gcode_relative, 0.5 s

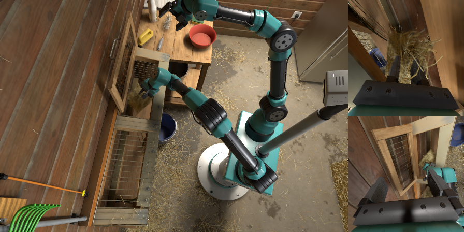R 691 -236 1396, 64 16 -75, -73 -18 -66, 94. L 768 -20 1002, 47 32 -82, 86 -35 36, 26. Camera 427 527 2135, 10 -39 -92, -94 -34 4

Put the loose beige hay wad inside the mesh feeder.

T2 G91 G1 X4.8 Y1.1 Z-6.5 A7.3 B5.5 C-13.0 S16.9
